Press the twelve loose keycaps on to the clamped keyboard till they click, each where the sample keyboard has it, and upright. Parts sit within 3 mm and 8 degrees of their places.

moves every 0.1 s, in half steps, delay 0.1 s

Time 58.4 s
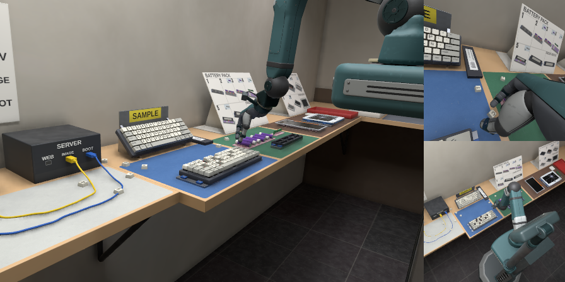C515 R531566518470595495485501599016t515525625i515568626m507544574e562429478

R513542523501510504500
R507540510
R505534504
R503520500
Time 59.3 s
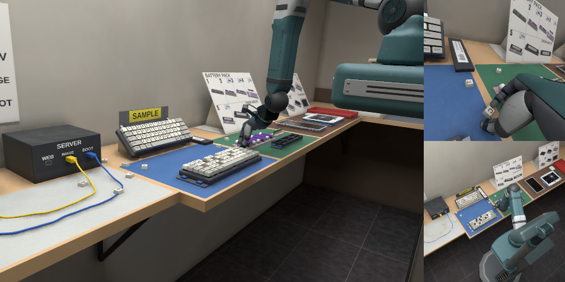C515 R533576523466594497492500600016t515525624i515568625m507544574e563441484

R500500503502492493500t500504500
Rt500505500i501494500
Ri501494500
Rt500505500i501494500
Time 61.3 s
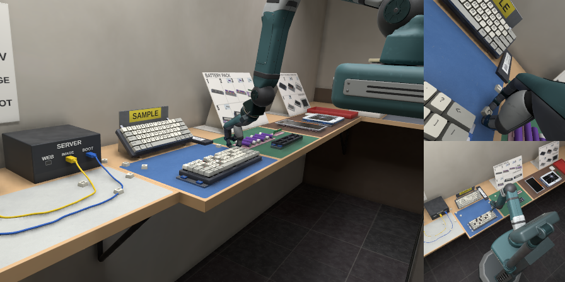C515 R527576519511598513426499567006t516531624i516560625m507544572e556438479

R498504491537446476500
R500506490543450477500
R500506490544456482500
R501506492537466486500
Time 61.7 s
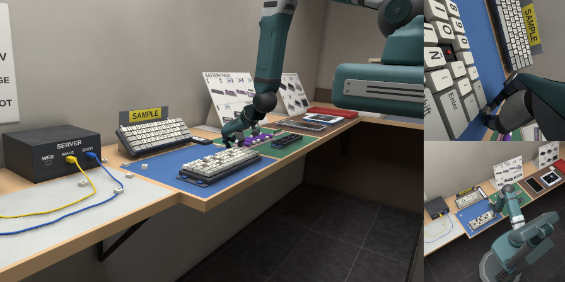C515 R527577518517587546406500534006t515531624i516560625m507544572e553441478

R501504494530478493500
R500504497516488498500
hold
R502500499500500500500
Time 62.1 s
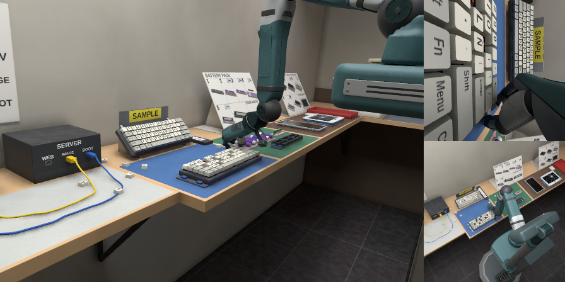C515 R526577518513576563402500520006t515531624i516560625m507544572e551446479

hold
Rm500500499
Rt500501500i500499500m500500499
R498498501498502501500t500499500i500501500m500500501
R500496503488510504500t500497500i500503500m500500501
R499494506475520507500t500494500i500506500
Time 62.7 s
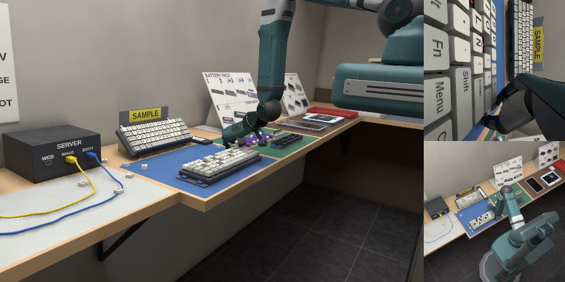C515 R527577518513578561402500521007t515531625i516560625m507544572e551445479

R499494508460534513500t500494500i499508500
R500494510452548519500t500497500m500500501
R501492512451562528500t500499500
R503494510453570534500i500501500
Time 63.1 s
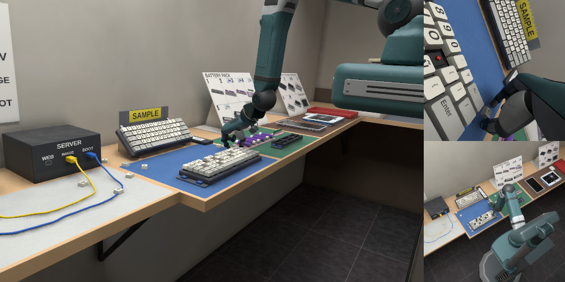C515 R527576518516594531413499549016t515525624i515568625m507544573e554440478

R507496510458576540500
R508498507464576542500
R509500506471576547500
R512502503477576553500
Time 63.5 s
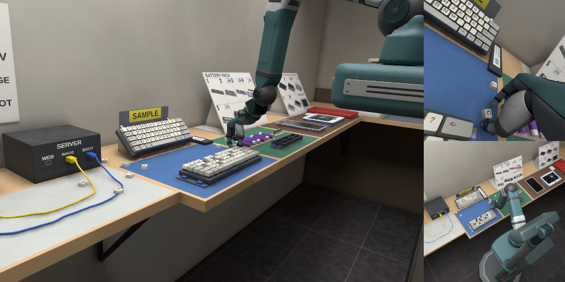C515 R527576519494600497452499588016t515525624i515568625m507544574e558437480

R514506499485572559500
R513508497493568563500
R512508496500556563500
R511508494505544559500
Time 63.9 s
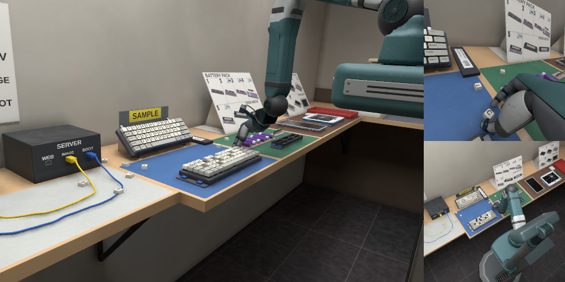C515 R528576519455590500498500600016t515525624i515568625m507544574e559443483

R509508496506530548500
R506506498507518532500
R502504499505508516500
hold
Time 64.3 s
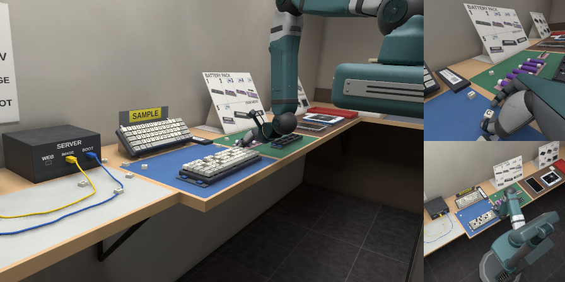C515 R529577518429568517523500597016t515525624i515568625m507544574e558455487

hold
R502502499500500500500
R502500499499500498500t500505500i500496500
R500498497496492485500
R500496497495486474500t499505500i500495500
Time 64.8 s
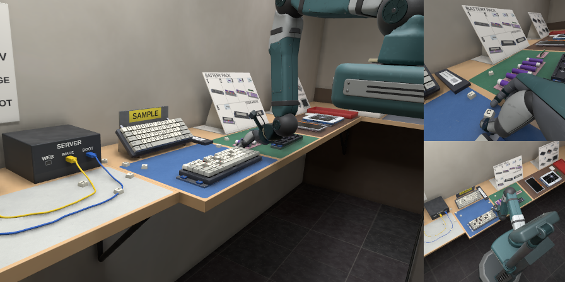C515 R529577518428567517524500597015t516526625i515567625m507544574e558456487

R499498498497488480500t499505500i500495500
Rt499504500i500495500
R500500500t499505500i500495500
Rt499505500i501495500
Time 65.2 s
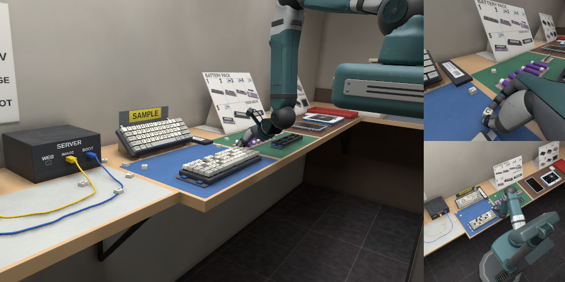C515 R529577517436576511517500599007t516531625i515562625m507544574e558451486

Rt499502499i500498499
R500502500500498497500m500499499
R497500502499490486500
R495498504497480472500m500500498
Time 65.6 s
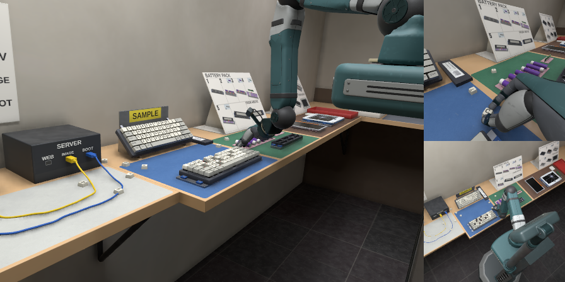C515 R529577517437577511516500599005t516533625i515560625m507544574e558450486

R494498505497468460500
R492498503498458451500
R491498502502450450500
R491498502508446454500
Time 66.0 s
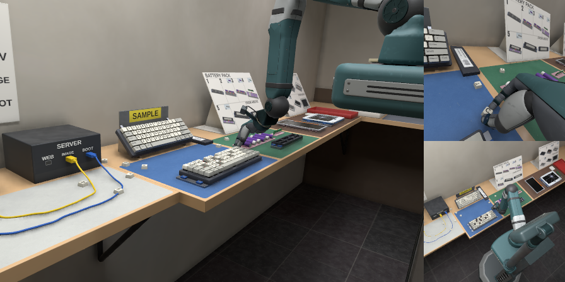C515 R528577518460591498494499600005t517533624i516560625m507544572e559442483

R491500502513444457500
R492500499515444461500
R492500496519442463500
R494502495523442467500
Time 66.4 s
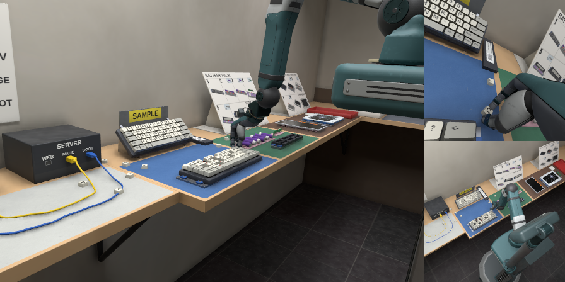C515 R528577518493600497454500589005t516533624i516561625m507544572e558438480

R495502494527444469500
R495504494527448472500
R496504495524458479500
R498500494517472487500
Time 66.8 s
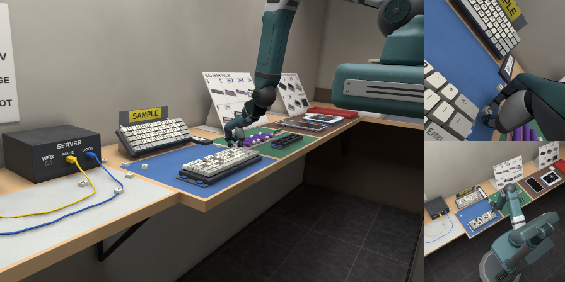C515 R528576517513598517422500563005t516533624i516561625m507544572e556438479

R498476494511486494500
R496448491503496500500
R494428472497500502500
R488426451492500503500
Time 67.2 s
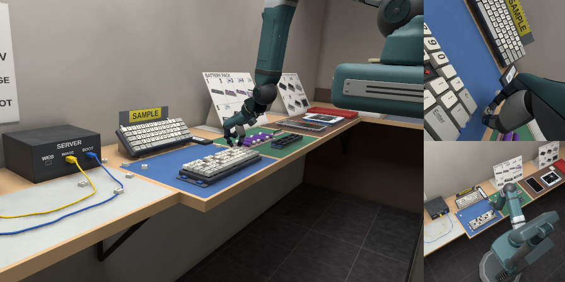C515 R527571516516595527414500551005t515533624i516561625m507544572e556433476

R480444425489500506500
R476468403488498507500
R472488391486498508500
R469500388484498509500
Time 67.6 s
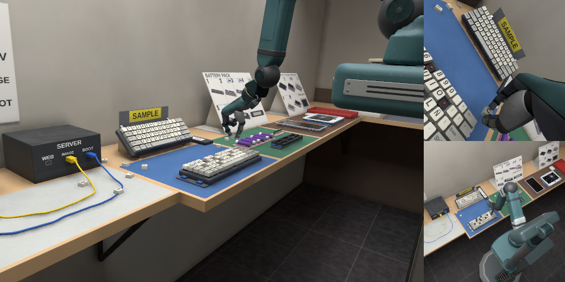C515 R524559501512597521414500551005t515533624i516561625m507544572e555421466

R468506383484496509500
R468506383483496508500
R471506386483496508500
R473508395486494508500
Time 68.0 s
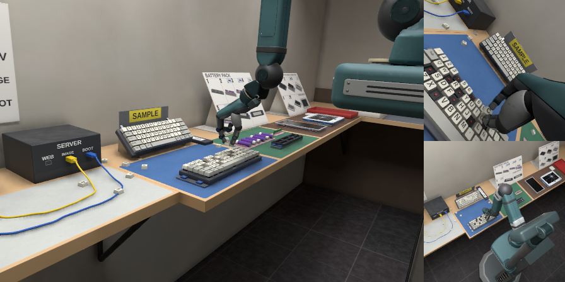C515 R518560477506599510413500549005t515533624i516561625m507544572e548419456

R476512415488494507500
R482516441491496504500
R490510467
hold
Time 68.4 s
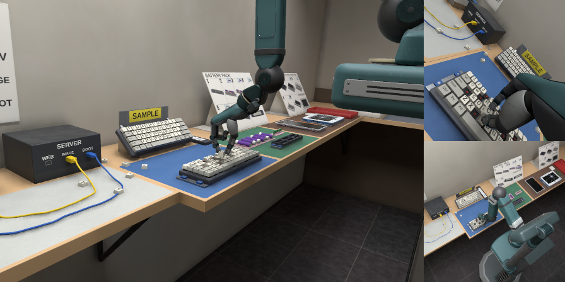C515 R513562459501600502411500545005t515533624i516561625m507544572e541421448

R499500496498500501500
hold
R499502498498502501500
R498508504492512503500
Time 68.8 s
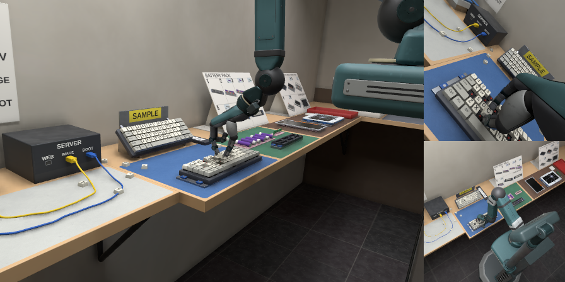C515 R513562457500600501411500545005t515533624i516561625m507544572e540421447

R499514506488522507500
R499522506489520506500
R501526504494512505500
R501518502
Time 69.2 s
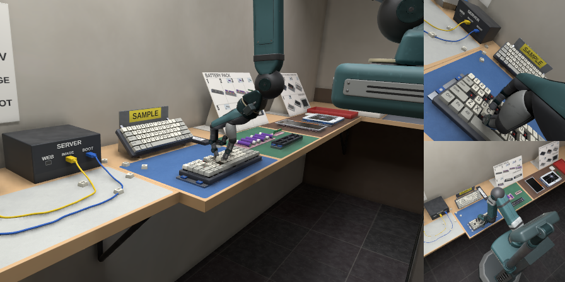C515 R512565458497600494417500555005t515533624i516561625m507544572e538425449

hold
hold
hold
Rt500501500i500499500
Rt499500500i500499500
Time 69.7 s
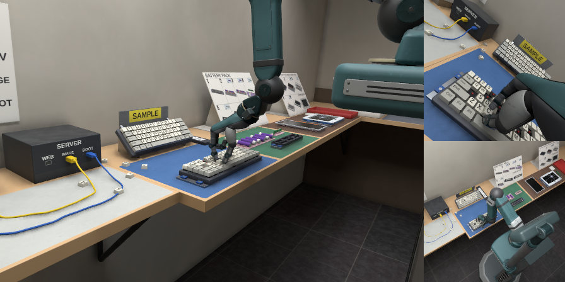C515 R512568458495600493418500557005t515533624i516561625m507544572e537427450

Rt500498500i500502500
Rt500497500i500503500
hold
Rm500500501
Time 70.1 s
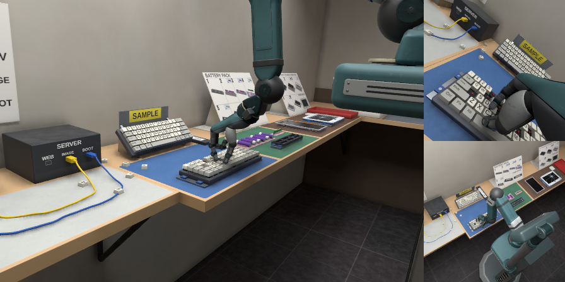C515 R512568458495600493418500557008t515530624i516562625m507544572e537427450

hold
Ri499501500m500500502
R500498500
R500494500i500501500
R500492500
hold
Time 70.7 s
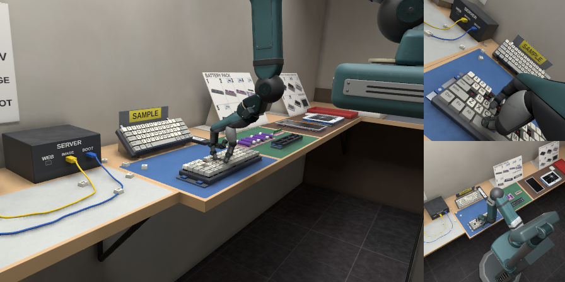C515 R512567458495600493418500557010t515529624i515564625m507544574e537427450

hold
hold
R494496505506498508500
R486492508512498516500
R488496507511498517500
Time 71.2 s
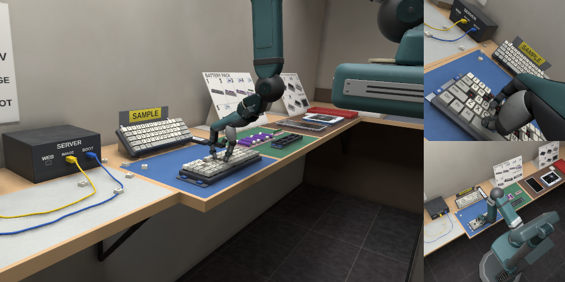C515 R512566458495600494418499557010t515529624i515564625m507544574e538427450

R490502503507498512500
R494508502
R498514501501500502500
R501518502
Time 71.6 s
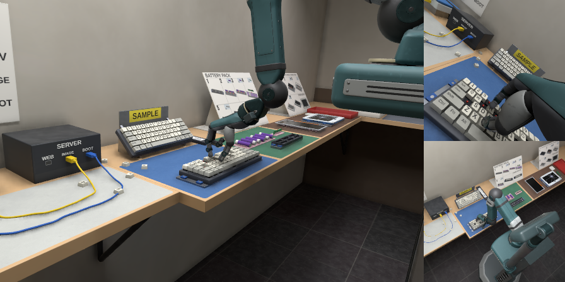C515 R509566459484599501418487555010t515529624i515565625m507544574e535430450

R501520502t500499500
R498520501
R497514502
R495496504t500495502
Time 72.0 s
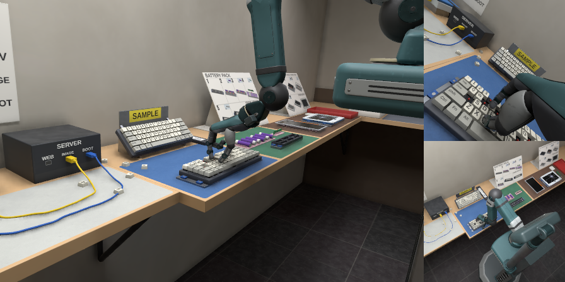C515 R510567459485599501418487555007t515532623i515565625m507544574e535432451

R495480504501500502500t500495502
R498480501
R502488499t500501500
hold
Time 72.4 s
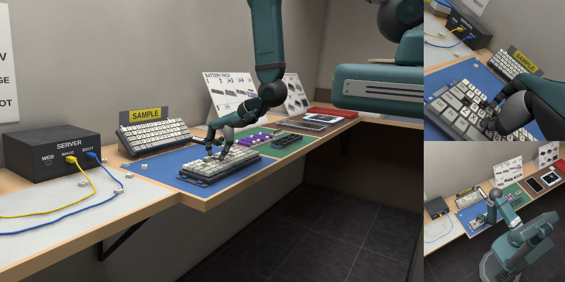C515 R509565460484599501418487555012t515527625i515565625m507544574e536429450

hold
R481488502497494490500t500497500i500504500
R460478503496486478500
R427484503505472474500
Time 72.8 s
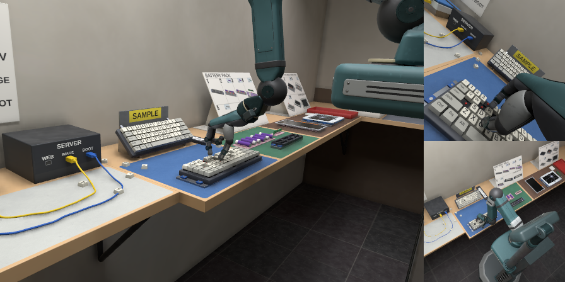C515 R508564460487599500417489554012t515528625i515565625m507544574e537427449

R401498503516460478500
R387508501522454486500
R384514500526452491500
R386518499526454495500
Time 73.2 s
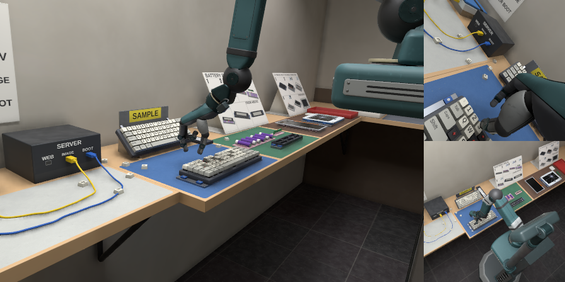C515 R489563461502600508405500530016t515525625i515568625m507544574e536425443

R390520498526456498500
R402524497524462499500
R418526498521470501500
R446530499512482503500
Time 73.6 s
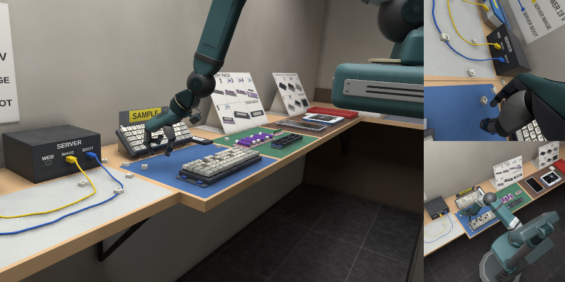C515 R466567462500596528400501498016t515525625i515568625m507544574e528435440

R470536497507490502500
R488536497
R496532498
R502518499
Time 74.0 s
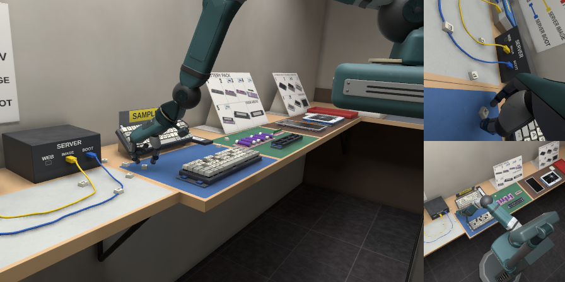C515 R458574462497594534401501488016t515525625i515568625m507544574e524444439

hold
hold
R500502500t500508500i500495500
R500502500501500502500
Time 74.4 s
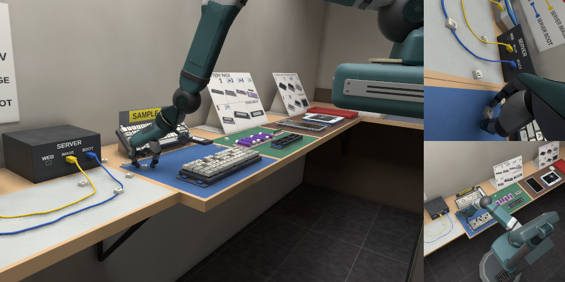C515 R458576461496594534401500488016t515525625i515568625m507544574e524446439

Ri500495500
Rt501507499i500495500
R500502500t501507499i500495500
R500502500499502498500i500495500
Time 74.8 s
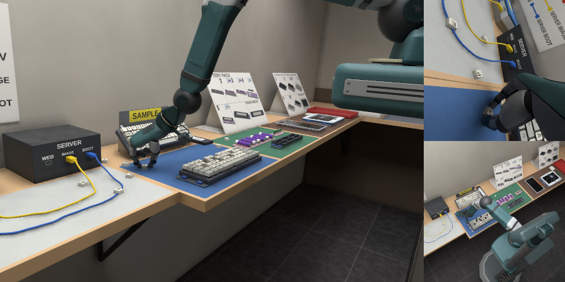C515 R458576461496594534401500488007t514531625i516563626m507544574e523446439

R501502502492510499500t501502499i500497499
R500502503484520499500m499499499
R499502506474530499500
R500502507468540502500m500500498
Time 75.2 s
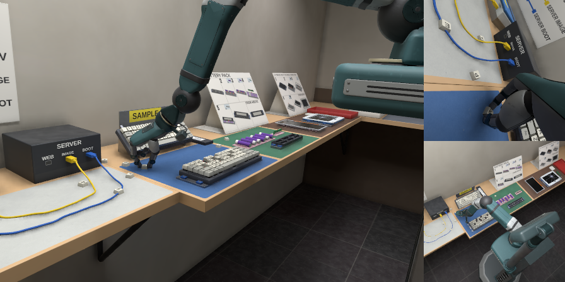C515 R458576461498596528400499495004t515534624i515561626m507544574e524446440

R500502507465546504500
R500502507465548507500
R502502506469546509500
R503502508473542511500
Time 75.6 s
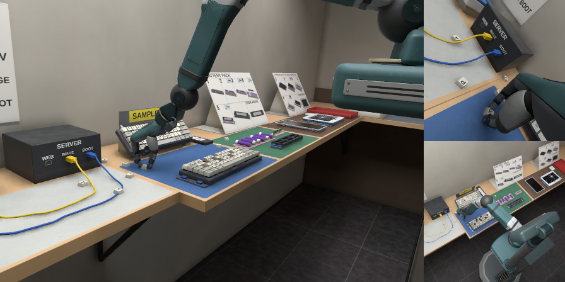C515 R458576462501600508403500523004t514533624i515561625m507544572e524446442

R504502505480532510500
R506498505486522508500
R523478507494512502500
R546458510502504499500
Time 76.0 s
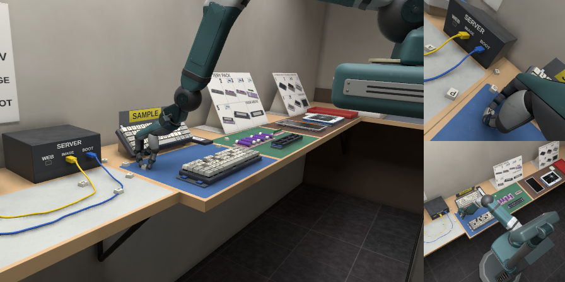C515 R458576462493599489413499550004t515533624i515561625m507544572e525446443

R576452517505500496500
R604460524506502495500
R620468529508502494500
R626472530508504494500
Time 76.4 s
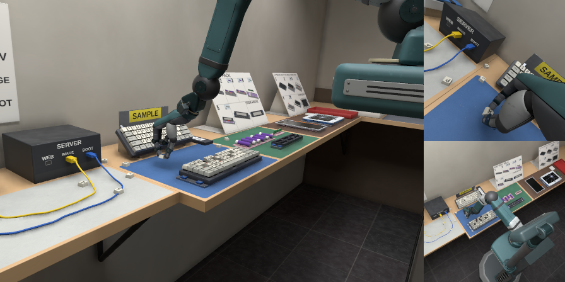C515 R474568466495600492415500552004t515533624i515561625m507544572e531433446

R629474530508506494500
R630474531510506493500
R624480531510508493500
R615488528508508494500
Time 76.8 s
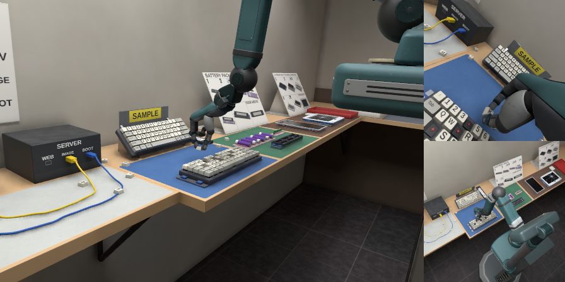C515 R501562472498600498417499555004t515533624i515561625m507544572e542423451

R590504522505508494500
R562516518504506495500
R534516512
hold
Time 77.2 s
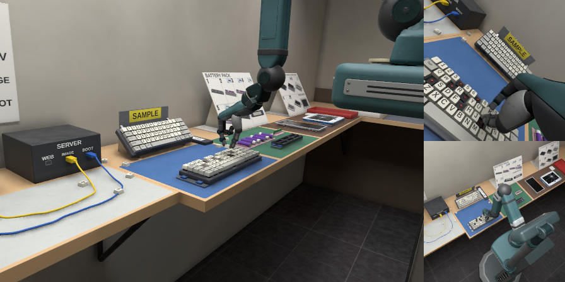C515 R520562476501600503420500560004t515533624i515561625m507544572e548421458

hold
R501500502
hold
R500500500500500500500
R498506501502498499500
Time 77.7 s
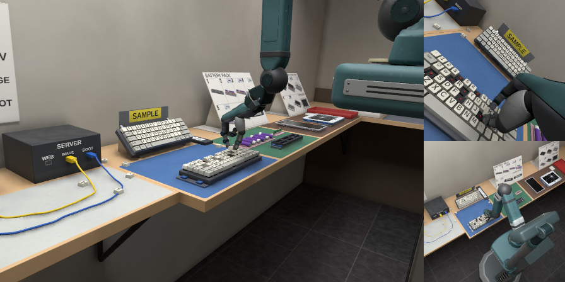C515 R521562477502600503420500560004t515533624i515561625m507544572e548422459

R497518502503494498500
R497524502505492496500
R498522501
R500516500
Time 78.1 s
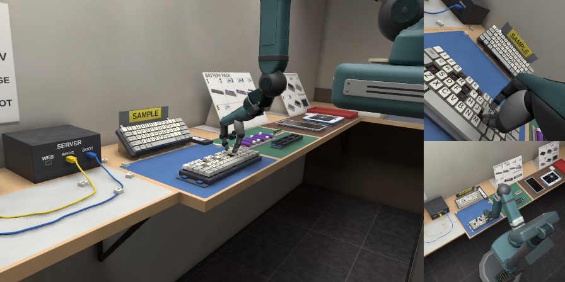C515 R521566477504600505418500557004t515533624i515561625m507544572e546425460

hold
hold
hold
Rt499502500i500499500
Rt500501500
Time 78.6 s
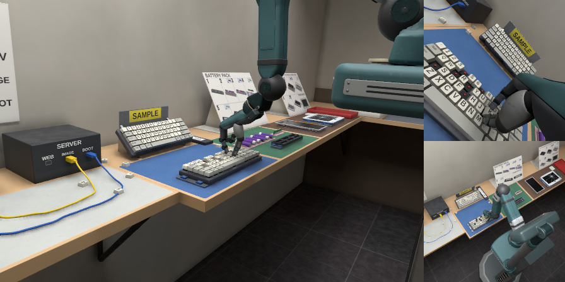C515 R521568478504600506418500557004t515533624i515561625m507544572e545427461

Rt500499500i500501500
Rt501497500i500503500
Ri500504500
Rt500497500
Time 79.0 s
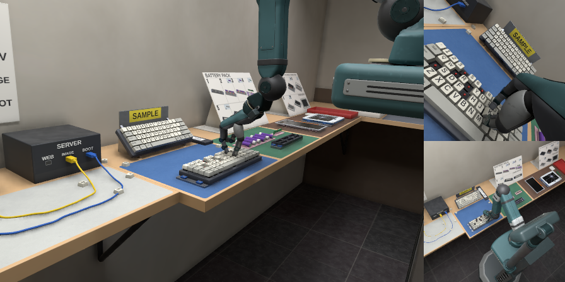C515 R521567477504600506418500557005t515532625i515561625m507544572e545427461

hold
hold
hold
R500496500i499501500
R500492500
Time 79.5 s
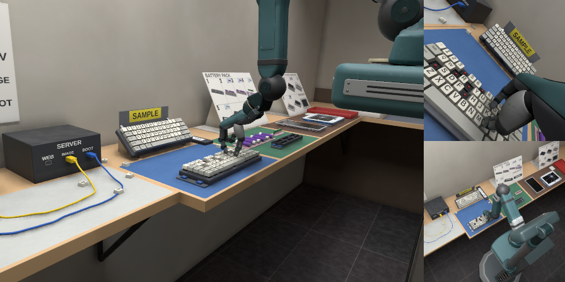C515 R521567477504600506418500557010t515529625i516564625m507544572e545427461

Rm500500501
Rm500500502
R500498500
hold
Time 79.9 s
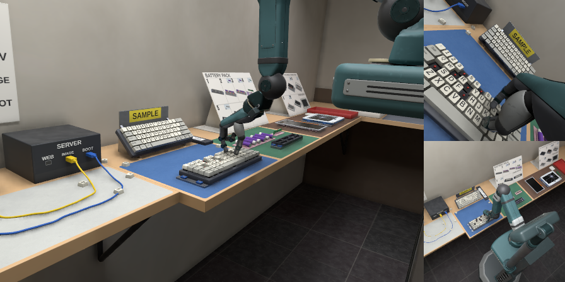C515 R521566477504600506418500557011t515529625i515565625m507544573e546426461

R498498501501500502500i500499500
R492496506506500508500
R486494508511502514500
R488496507511502514500
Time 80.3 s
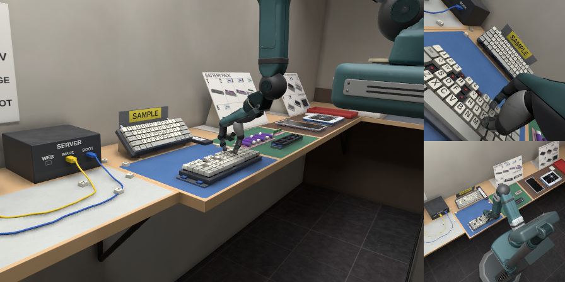C515 R520566478501600507418497557010t515529625i515565626m507544574e546426461

R492502506509500511500
R495508504505500506500
R498514501
R498518501
